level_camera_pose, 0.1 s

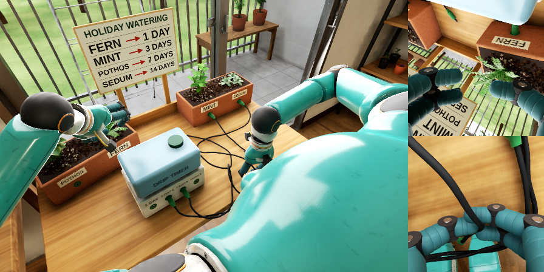R 150 607 435, 1 100 -2, 93 0 36, 0, tips 0 -5 128, 12 -3 127, -12 7 130. L -251 392 448, 2 72 69, -78 45 -44, 26, tips 0 22 130, 12 -21 130, -12 -21 130. Base. Camera 616, -2 70 72, 100 2 0
R537652359501600498593500536000t500500500i500500500m500500500 L437598362502572569422545456026t500500500i500500500m500500500 B500500500

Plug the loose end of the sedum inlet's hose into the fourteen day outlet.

R537652358t500513490i500494496m500485492
